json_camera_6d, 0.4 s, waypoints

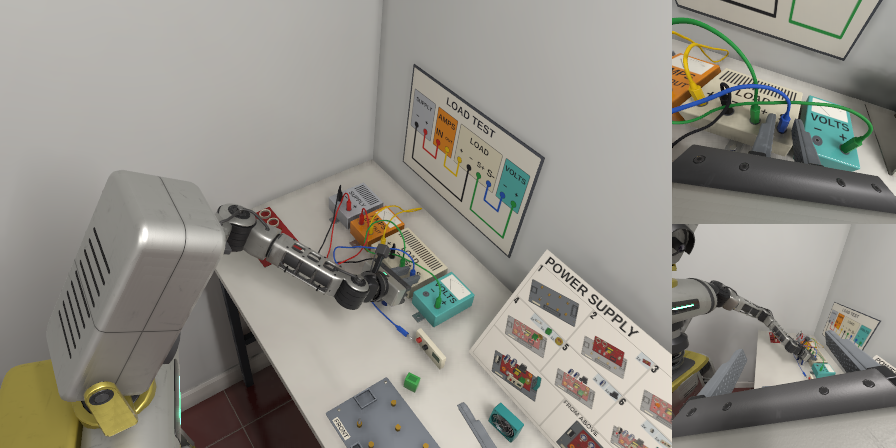R 113 270 699, -37 -62 69, 84 -54 -3, 110. L 177 122 1333, 69 -10 72, 64 55 -53, 24. Base. Camera 1961, 0 -69 -72
{"right": {"position": [0.113, 0.270, 0.699], "rotation": [-0.392, -0.574, -0.719, 0.844, -0.536, -0.033], "gripper": 0.110}, "left": {"position": [0.177, 0.122, 1.333], "rotation": [0.344, -0.827, -0.445, 0.641, 0.553, -0.532], "gripper": 0.024}, "base": [0.000, 0.000, 0.000]}

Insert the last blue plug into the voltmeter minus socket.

{"right": {"position": [0.113, 0.271, 0.699], "rotation": [-0.392, -0.574, -0.719, 0.844, -0.536, -0.033], "gripper": 0.110}, "left": {"position": [0.143, 0.091, 1.247], "rotation": [0.246, -0.963, -0.114, 0.808, 0.268, -0.525], "gripper": 0.024}, "base": [0.000, 0.000, 0.000]}
